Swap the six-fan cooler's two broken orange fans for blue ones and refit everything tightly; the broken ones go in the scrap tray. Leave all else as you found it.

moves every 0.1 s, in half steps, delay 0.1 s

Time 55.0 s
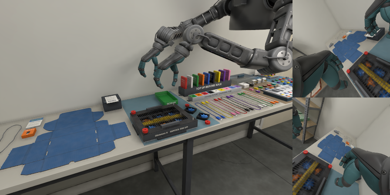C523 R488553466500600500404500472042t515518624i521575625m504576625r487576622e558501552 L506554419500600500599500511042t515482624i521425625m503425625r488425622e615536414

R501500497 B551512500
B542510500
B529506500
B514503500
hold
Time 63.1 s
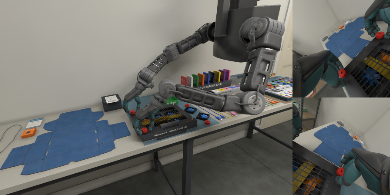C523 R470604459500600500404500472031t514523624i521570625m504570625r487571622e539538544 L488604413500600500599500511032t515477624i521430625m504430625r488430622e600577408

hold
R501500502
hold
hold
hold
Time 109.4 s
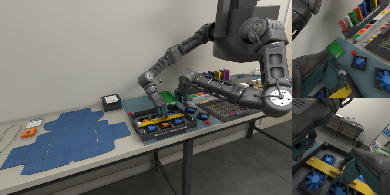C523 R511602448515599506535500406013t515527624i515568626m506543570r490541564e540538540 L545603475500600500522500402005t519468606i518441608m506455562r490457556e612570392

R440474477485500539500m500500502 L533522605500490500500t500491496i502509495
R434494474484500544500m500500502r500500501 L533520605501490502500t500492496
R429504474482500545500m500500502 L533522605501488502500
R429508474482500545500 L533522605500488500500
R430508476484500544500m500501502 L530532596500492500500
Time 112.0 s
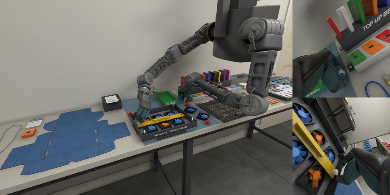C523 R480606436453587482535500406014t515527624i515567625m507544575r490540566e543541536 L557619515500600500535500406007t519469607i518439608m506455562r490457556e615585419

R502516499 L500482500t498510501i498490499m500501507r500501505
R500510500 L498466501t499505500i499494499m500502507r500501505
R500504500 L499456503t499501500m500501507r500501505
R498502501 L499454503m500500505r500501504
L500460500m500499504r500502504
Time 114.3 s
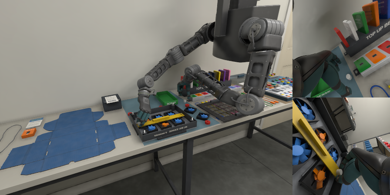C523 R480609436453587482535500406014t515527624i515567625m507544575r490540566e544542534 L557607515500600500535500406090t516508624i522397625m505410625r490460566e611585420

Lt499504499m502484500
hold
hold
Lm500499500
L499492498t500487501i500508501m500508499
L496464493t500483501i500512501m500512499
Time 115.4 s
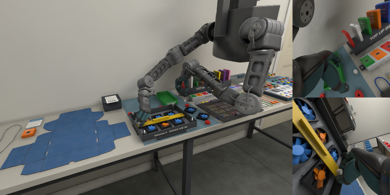C523 R480609436453587482535500406014t515527624i515567625m507544575r490540566e544542534 L549597502500600500535500406058t515487624i523412625m507415625r490460566e606580411

L440504405t500498500i500512500m500506500
L439504406t500499500i500505500m500505500e498476457
L438502404t500501500i500499500m499500500e497478463
L439502406t500495500i500501500m500503500r500500499
L439502406t499500500i500501500m500500501r500499500
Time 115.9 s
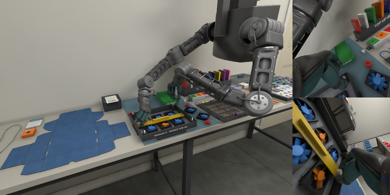C523 R480610436453587482535500406014t515527624i515567625m507544575r490540566e544542534 L532597477500600500535500406043t515482624i523424625m506424625r490460566e605574399

L439502406t500494499i500504500m500503500r500500499
L439504406t500499500i501500500m500501500r500500501
L444506412t500501500i500501500
L459514433t500502500
L475520461
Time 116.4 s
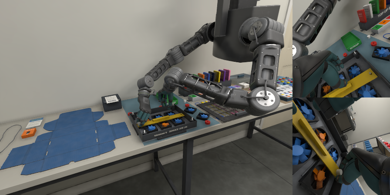C523 R480609436453587482535500406014t515527624i515567625m507544575r490540566e544542534 L516599452500600500535500406038t515479624i524427625m506426625r490460566e602568393

L488518484
L497510495500500500500
L500504500
hold
hold
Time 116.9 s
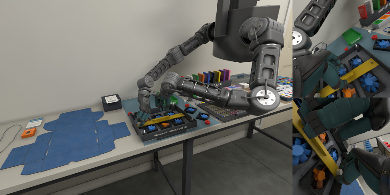C523 R480609436453587482535500406014t515527624i515567625m507544575r490540566e544542534 L514602449500600500535500406038t515480624i523427625m506426625r490460566e602568393

L499508503t500499500i500502500m500502500
L500516504t500496500i500504500m500505500
L500522504i500504500
L500522500t500496500i500504500m500505500
L499520498t500497500i500504500m500505500
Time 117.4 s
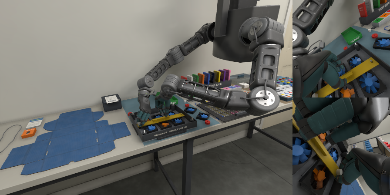C523 R480609436453587482535500406014t515527624i515567625m507544575r490540566e544542534 L514606450500600500535500406029t515476624i523431625m506432625r490460566e602569394

L500518500t500497500i500504500
L501516502t500497500m500502500
L500514500i500501500m500502500r500500499
L499510498t501488497i499506499m500506498r500500497
L500506500t500497499i500502499m500502499r500500499
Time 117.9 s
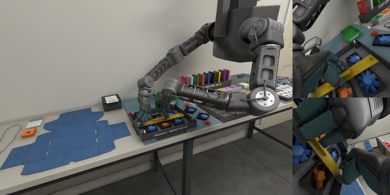C523 R480609436453587482535500406014t515527624i515567625m507544575r490540566e544542534 L514610450500600500535500406018t515470624i523436625m506437625r490460565e603570395

Lt501490497i500505498m500504498r500500498
Lt499505502i501497501m500496501r500500502
L500500500t499506502
Lt499507503
Rt500505500i500495500 Lt500497501i500504501m500504501
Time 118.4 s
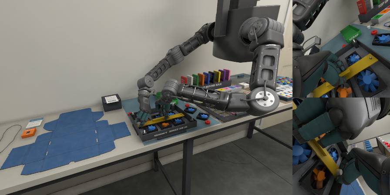C523 R480609436453587482535500406013t515527624i515567625m507544575r490540566e544542534 L514610450500600500535500406022t514473625i524436625m506436625r490460566e603570395

Lt500493500i500505500m500504501
Ri500495500 Lt500491499i500506500m500505500
Rt500504500i501494500 Lt500497499i500501499m500506499
Rt500499500 Lm500506500
Rt500501500i500498500 Lt500497499i500502499m500500499
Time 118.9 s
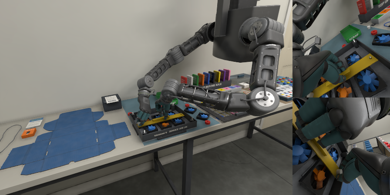C523 R480609436453587482535500406007t515531625i516561626m507544575r490540566e544542534 L514610450500600500535500406011t515467625i524441625m506442626r490460566e603570395

Rt501508497i501492497m500500499r500500499 Lt501489497i499506499m500502498r500500498
Rt501517495i502486494m500500497r500500497 Lt502481494i498509498m499505497r500500497
Rt502521493i503481492 Lt502479492i498510497m499509496r500500497
Rm500500497r500500497 Lr500500497
Rm500500497r500500497 Lr500500497
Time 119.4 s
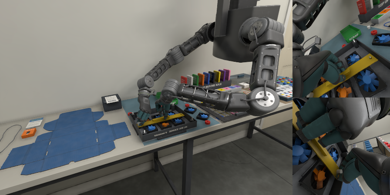C523 R481610436453587482535500406004t515532624i516559625m507544572r490540563e544542534 L514610450500600500535500406007t515464624i524443625m506442625r490460563e603570395

Rm500500497 L498494501502500496500i498510496r500500497
Rm500500497r500500497 L497488499502500492500r500500497
R500498500 L496484500504500491500
R500496500m500500497r500501497 L496484500504500491500r500499497
R500496500 L496486500504500491500
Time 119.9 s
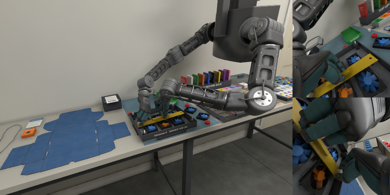C523 R481609436453587482535500406004t515532624i516559625m507544567r490540559e544542535 L514607450506600503535500406007t514464624i524443625m506442625r490459558e600569395

R499494498m500500497r500501498 L496488498502500492500
R500492500 L496492498500500493500t502481493r500499499
R500490500m500500497r500501499 L497494499501500495500
hold
R500496500
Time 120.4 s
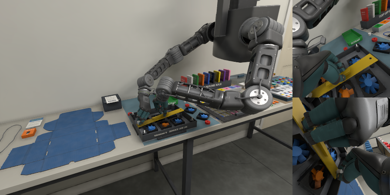C523 R480607436453587482535500406004t515533624i516559625m507544563r490542556e543541536 L513605450512599504535500406007t514464624i524443625m506442625r490458557e597568396

hold
hold
hold
R499496498e499488498 L500496500
R499484498e497476499 L500484500e502486503
R499466498e498464501 L500466500e502470503
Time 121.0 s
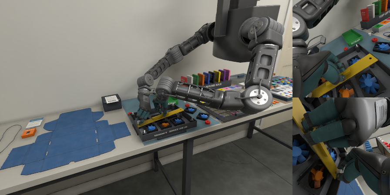C523 R481606436453587482535500406004t515533624i516559625m507544563r490542556e542539535 L513605450512599504535500406007t514464624i524443625m506442625r490458557e597567396

R500454500e497458506 L500452500e500458500
R500448500e495454507 L500448500e499456498
R500456500e498458504 L500454500e500460500
R500460500e501460502 L500458500e500460500
R501462502e501462502 L500462500e500460500
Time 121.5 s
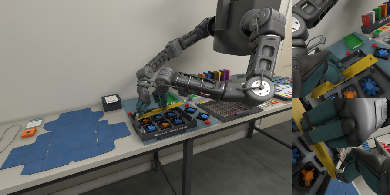C523 R480595436453587482535500406004t515533624i516559625m507544563r490542556e542528536 L513592450512599504535500406007t514464624i524443625m506442625r490458557e597556396

R500464500e502462499 L500466500e501460502
R498478501e506470494 L500478500e504466502
hold
hold
hold
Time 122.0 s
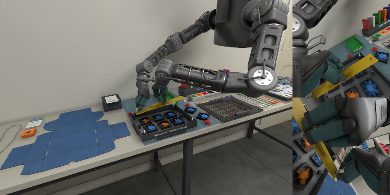C523 R480589436453587482535500406004t515533624i516559625m507544563r490542556e543522535 L513587450512599504535500406007t514464624i524443625m506442625r490458557e597550396

hold
hold
R492502518500516500500t502518494i503484494m500501500r500501499 L528502512501504502500t502483494r500499499
R485506541500532500500t502517494 L556506525499506503500m500507496
R483516558500542500500i502485495e478496561 L577510537500506504500t502484495m500507497
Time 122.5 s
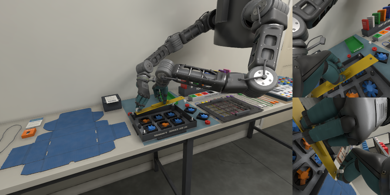C523 R479589440452587488524500403004t515533624i516559625m507545563r490543556e540521541 L519587452511599504533500406007t514464624i524443625m506442625r490457556e602551395

R482522561500546500500t502516495e488512555 L582510538500506504500t502485495i498509497
R480526562500550500500e501530550 L589510538500508504500
R477528569500554500500e509538543 L594510543500510504500
R473526573500556500500t502515495 L598512545500510504500
R471526574498556501500 L598512545501508502500
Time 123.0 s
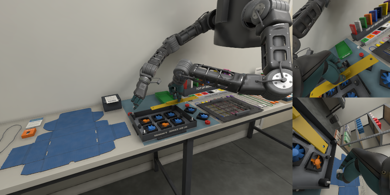C523 R474595457451587509483500401004t515533624i516560625m507545563r490543555e540528554 L540590462506600503527502404007t514465624i523443625m506442625r490457556e619552391

R472526572499556503500i503485494 L598512545501508502500
R472528572501558502500 L598512545500510504500t502485495
R472528572500556500500 L599512544500510504500e564494495
R474528571500556500500 L597510543500508504500
R476538567501550502500 L598510545502508503500
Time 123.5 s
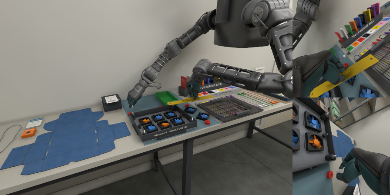C523 R466603479463587533433500426004t516533624i516560625m507545563r490543555e544535556 L569593475503600503518503402007t514465624i523443625m506442625r490457556e635551389

R481552555503542501500 L597512543502510503500
R488556535502528499500 L592522539500508504500
R495548515500512500500 L581534536500508504500
R499532505 L556542525
R498518501 L525542511
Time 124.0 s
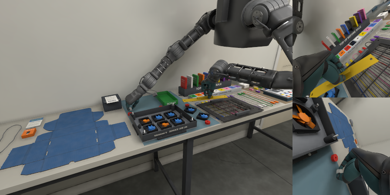C523 R463615488471587541418500443004t516533624i516560625m507545563r490543555e548538549 L590599484499600504511504401007t514465624i523443625m506442625r490457556e648548390

L504528502e510504510
R499502498t502515495i502487495 L497512499e507504508
L500502500e503502501
hold
hold
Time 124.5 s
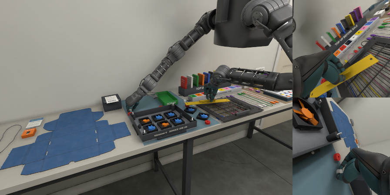C523 R463616488471587541418500442005t516533624i517559625m507545563r490543555e548538548 L591604485499600504511504401007t514465624i523443625m506442625r490457556e649549391

hold
Rt501510497i501491497
Rt500502499i500498499
Rt500498500i500502500
Rt500497500i500504500
Rt500494500i500507500m500500501r500499501
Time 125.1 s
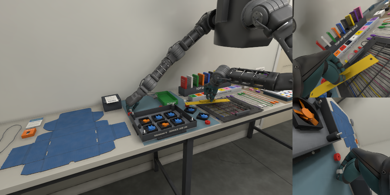C523 R463616488471587541418500442008t515530624i516561625m507545563r490543555e548538548 L591604485499600504511504401007t514465624i523443625m506442625r490457556e649549391

Rt500480500i499522501m500498504r500498505
Rt500470499i499533500m499499506
Rt501473498i500533498m499500506r500499505
Rt500491500i501524497m500500506r500499506
Rt500502501i500503500m500500505
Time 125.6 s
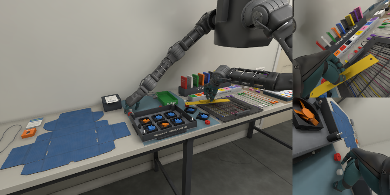C523 R463617488471587541418500442054t516501623i516596624m506544569r490541561e548538548 L591604485499600504511504401007t514465624i523443625m506442625r490457556e649549391

Ri499491502 L500500500
Rt500505500i499488502m500500502
Rt500504500r500500501
Rt500502500
Rt500506500i500493500m500500499
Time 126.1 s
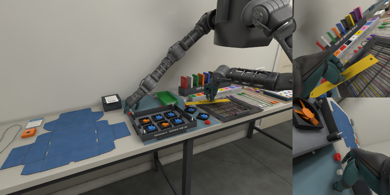C523 R463616488471587541418500442045t515506624i515589625m506544574r490540566e548538548 L591604485499600504511504401007t514465624i523443625m506442625r490457556e649549391

Rt501510500i501488500m500500497r500500497
Rt501507500i501492500
Rt500502500i500499500m500500497r500500497
R500492500t500497500i500503500m500500497r500500497e493492504
R500468500t500496500i500504500m500500497e486488520
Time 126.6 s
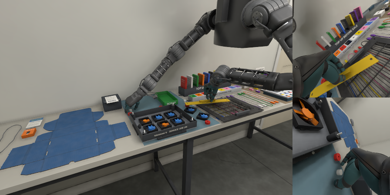C523 R463616488471587541418500442035t515513624i515581625m506544570r490540562e548538549 L591604485500600504511504401007t514465624i523443625m506442625r490457556e649549391

R502440496500502500500t500493500i500507500m500500504r500500504e482486533 Lt502486495m499506497
R513422486496504498500i500505500e482486536
R529422470491504496500e486486527
R547446450487506494500
R562472436483510491500
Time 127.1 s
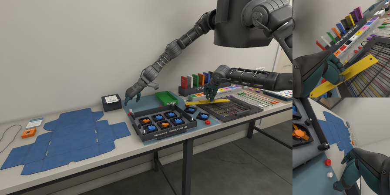C523 R471598480476590535416498446044t515506624i515587625m506544574r490540566e544535555 L591604485499600504511504401007t514465624i523443625m506442625r490457556e649548391

R572492428481512488500
R572500428480512489500
R569502428481510490500
R569500428481510490500e507500468
R569500428481510490500e494480469
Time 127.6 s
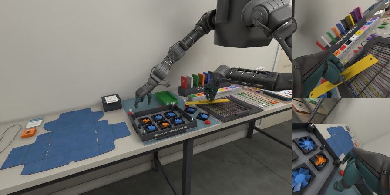C523 R490598460487597520411498455045t515506624i515587625m506544574r490540566e549538548 L592604485500600504511504401007t514465624i523443625m506442625r490457556e649549391

R567500429481510490500e490472467
R570500429480510489500e500486463
R570502429481510488500e515502461
R568506433482510489500e525514460
R558512441483510491500e527516463
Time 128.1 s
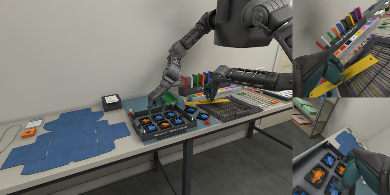C523 R507599443497600505407499463045t515506624i515587625m506544574r490540566e550536538 L591604485500600504511504401007t514465624i523443625m506442625r490457556e649549391

R537524465490506494500e524514474
R518530483495502499500e517510486
R504522495
R502512499
R500504500
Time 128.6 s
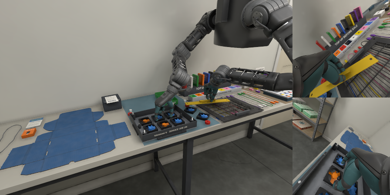C523 R513604437499600500406499466045t515506624i515587625m506544574r490540566e554539534 L591604485500600504511504401007t514465624i523443625m506442625r490457556e649549391

hold
Lt502486496m500505498
hold
R499506503
R499522503502502499500
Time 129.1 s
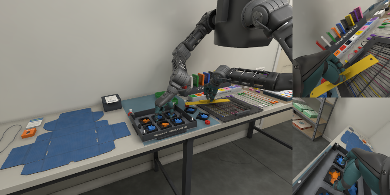C523 R513605437499600500406499466045t515506624i515587625m506544574r490540566e554539534 L591604485499600504511504401007t514465624i523443625m506442625r490457556e649549391

R499536505501504497500
R499536503
R498528501
R500520500
R502514499
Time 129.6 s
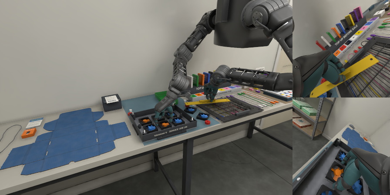C523 R512613438501600500406501467045t515506624i515587625m506544574r490540566e557540532 L591604485500600504511504401007t514465624i523443625m506442625r490457556e649549391

R500508500
hold
hold
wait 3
R500500500e512512500
Re525524499
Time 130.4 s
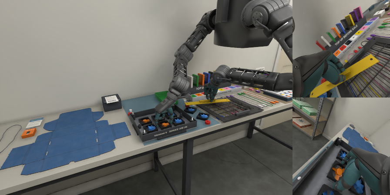C523 R512614438500600500406500467045t515506624i515587625m506544574r490540566e559542531 L591604485499600504511504401007t514465624i523443625m506442625r490457556e649549391

R503502501e531528498
R503502501e533526497
Re532524495
hold
hold
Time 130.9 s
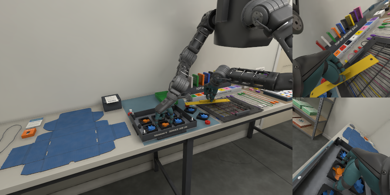C523 R513614438501600500406501467044t515506624i515587625m506544574r490540566e566548531 L591604485500600504511504401007t514465624i523443625m506442625r490457556e649549391

hold
hold
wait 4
Rt500506500i500494500
hold
Ri500495500
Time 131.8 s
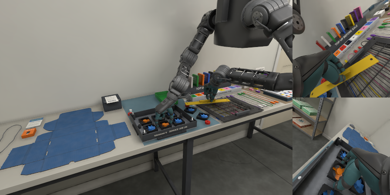C523 R512614438500600500406500467039t515509624i515583625m506544574r490540566e566547531 L591604485500600504511504401007t514465624i523443625m506442625r490457556e649549391

Rt500499500i500499500
Rt500506500i500493500r500500499
Rt501513499i501487499m500500497r500500497
Rt501518498i501483498
Rm500500497r500500497
Rt501519498i501481498m500500497r500500497
Rt501518498m500500497e489494502
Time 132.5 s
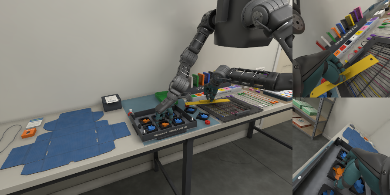C523 R513614438500600500406500467036t515512624i515581625m506544569r490540561e566547531 L591604485500600504511504401007t514465624i523443625m506442625r490457556e649549391

R498486501m500500497r500500497e479486508
R498456501e465478516
R494428506500504500500i502482497m500500497r500501497e450468525
R488412519500510500500e437456532
R476422542500522500500e433448536
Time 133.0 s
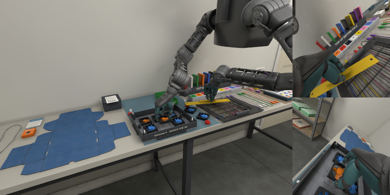C523 R511601439500600500405500470036t515511624i514581625m506544566r490541558e555541536 L591604485499600504511504401007t514465624i523443625m506442625r490457556e649549391

R463454568502536499500m500501497r500501498e443452542
R453486590502546499500e463476544
R449504596500550500500e482498545
R450510598500552500500e494508541
R449512596502552499500e498508536
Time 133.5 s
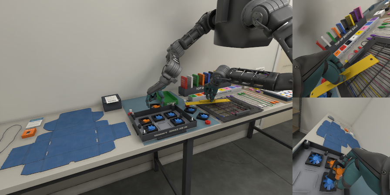C523 R500596462500600500401500510036t515511624i515581625m506545563r490542556e546536548 L591604485500600504511504401007t514465624i523443625m506442625r490457556e649549391

R448514597502552499500e497506532
R449514599500552500500e496506530
R449514599500552500500
R450514598503552501500
R449512596503552501500
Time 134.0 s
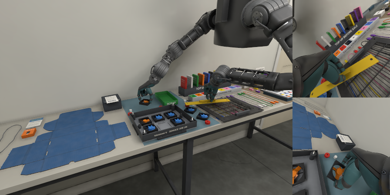C523 R486600488500600500417500555036t515511624i515581625m506545563r490542556e546537555 L591604485499600504511504401007t514465624i523443625m506442625r490457556e649549391

R449512596500552500500
R449514596500550500500e494494513
R454514592502548499500e491490505
R460508579503542501500e493490500
R470506556501530502500e495492499
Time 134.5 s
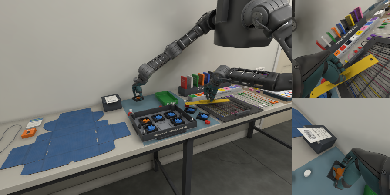C523 R473603514501600500452500588036t515511624i515581625m506545563r490542556e545536558 L591604485499600504511504401007t514465624i523443625m506442625r490457556e649549391

R481504534500518500500
R493502516
R499500503
hold
R500500500501500502500
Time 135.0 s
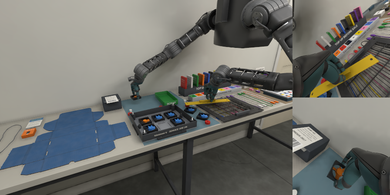C523 R471603517501600500456500590036t515511624i515581625m506545563r490542556e544535558 L591604485500600504511504401007t514465624i523443625m506442625r490457556e649549391

hold
hold
R501500497 B497500500
Rt500519498r500501500 B488498500
B476494500
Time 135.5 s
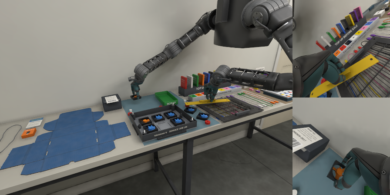C523 R473603517500600500456500590036t514511624i515581625m506545563r490543556e546535558 L593604485499600504511504401007t514465624i523443625m506442625r490457556e651549391

B462491500
B451489500
L506500499 B443488500
R503502501 B440487500
B439486500
